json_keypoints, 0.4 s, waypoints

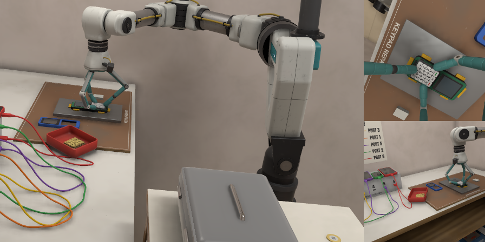R 569 -141 10, -9 -2 -100, 99 14 -10, 36, tips 0 -21 166, 23 12 168, -24 12 168. Base. Camera 305 1325 597, 0 -93 -36, -99 -6 15
{"arm": {"points": [580.0, -138.4, 129.9, 541.1, -145.0, 13.1, 596.6, -137.2, 7.7], "thumb": [0.0, -21.1, 165.9], "index": [23.3, 11.6, 167.7], "middle": [-23.7, 11.8, 167.7]}, "base": [0.0, 0.0, 0.000]}

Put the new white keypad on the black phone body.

{"arm": {"points": [580.4, -138.4, 128.9, 533.1, -146.2, 13.0, 605.0, -136.1, 6.0], "thumb": [0.0, -33.0, 170.9], "index": [28.4, 16.7, 171.0], "middle": [-28.9, 17.1, 171.0]}, "base": [-0.1, -0.1, 0.000]}
